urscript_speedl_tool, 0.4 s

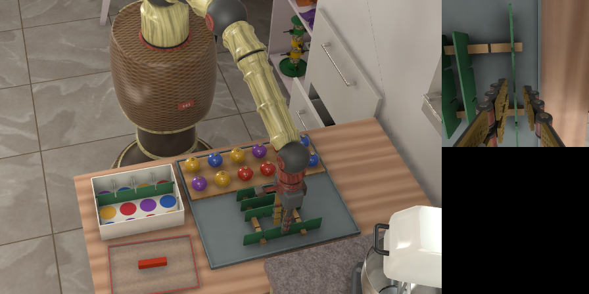R 216 1481 1097, 0 100 0, 29 0 -96, 23. Base. Camera 1557, 2 73 68, 100 -3 0

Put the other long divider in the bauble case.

speedl(in_tool([0.004, -0.002, 0.029, 0.00, 0.00, 0.00]), a=5)
rq_move(211)
set_base([0.000, 0.000, 0.000])
